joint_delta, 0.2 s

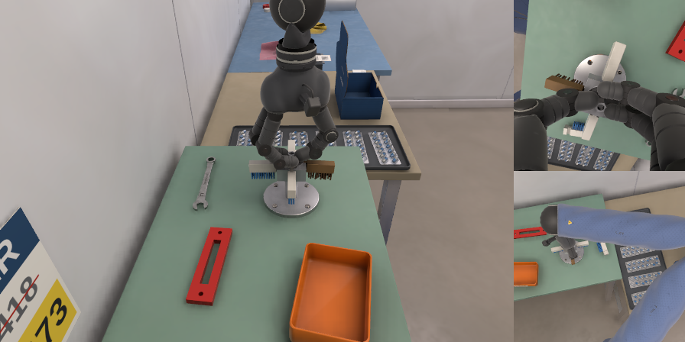R joints -21 125 26 127 -70 25 152, 564 -436 978, 1 0 -100, 99 -11 1, 2, tips 0 -12 159, 15 7 159, -15 17 160. Torso joints 541. Base. Camera 767 70 1360, -20 -78 -59, -96 29 -5

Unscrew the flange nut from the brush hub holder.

R502502496499503501434498t500521483i500484488m500479488 B500500500
